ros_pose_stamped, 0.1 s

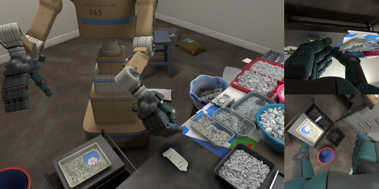R 644 -253 865, 43 22 -87, 89 -26 37, 156, tips 0 -96 181, 43 93 184, 14 93 184, -14 93 184, -43 93 184. L 760 316 797, 40 66 -64, -84 54 4, 0, tips 0 10 178, 43 -9 182, 14 -9 182, -14 -9 182, -43 -9 182. Camera 1357 188 1457, -78 1 -63, 1 100 0
right_pose: {position: {x: 0.6435, y: -0.2527, z: 0.8645}, orientation: {x: 0.755, y: 0.605, z: 0.246, w: 0.051}}
right_gripper: {position: 0.1564}
right_thumb: {thumb_x: 0.0000, thumb_y: -0.0959, thumb_z: 0.1806}
right_index: {index_x: 0.0427, index_y: 0.0930, index_z: 0.1836}
right_middle: {middle_x: 0.0142, middle_y: 0.0930, middle_z: 0.1836}
right_ring: {ring_x: -0.0142, ring_y: 0.0930, ring_z: 0.1836}
right_little: {little_x: -0.0427, little_y: 0.0930, little_z: 0.1836}
left_pose: {position: {x: 0.7604, y: 0.3156, z: 0.7974}, orientation: {x: -0.424, y: 0.799, z: 0.220, w: 0.366}}
left_gripper: {position: 0.0000}
left_thumb: {thumb_x: 0.0000, thumb_y: 0.0102, thumb_z: 0.1783}
left_index: {index_x: 0.0427, index_y: -0.0091, index_z: 0.1824}
left_middle: {middle_x: 0.0142, middle_y: -0.0091, middle_z: 0.1824}
left_ring: {ring_x: -0.0142, ring_y: -0.0091, ring_z: 0.1824}
left_little: {little_x: -0.0427, little_y: -0.0091, little_z: 0.1824}

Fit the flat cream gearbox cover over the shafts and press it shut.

right_pose: {position: {x: 0.6433, y: -0.2528, z: 0.8647}, orientation: {x: 0.755, y: 0.605, z: 0.246, w: 0.051}}
right_thumb: {thumb_x: 0.0000, thumb_y: -0.0958, thumb_z: 0.1806}
right_index: {index_x: 0.0427, index_y: 0.0928, index_z: 0.1837}
right_middle: {middle_x: 0.0142, middle_y: 0.0928, middle_z: 0.1837}
right_ring: {ring_x: -0.0142, ring_y: 0.0928, ring_z: 0.1837}
right_little: {little_x: -0.0427, little_y: 0.0928, little_z: 0.1837}
left_pose: {position: {x: 0.7613, y: 0.3185, z: 0.7988}, orientation: {x: -0.469, y: 0.787, z: 0.190, w: 0.352}}
left_thumb: {thumb_x: 0.0000, thumb_y: 0.0079, thumb_z: 0.1774}
left_index: {index_x: 0.0427, index_y: -0.0083, index_z: 0.1822}
left_middle: {middle_x: 0.0142, middle_y: -0.0083, middle_z: 0.1822}
left_ring: {ring_x: -0.0142, ring_y: -0.0083, ring_z: 0.1822}
left_little: {little_x: -0.0427, little_y: -0.0083, little_z: 0.1822}
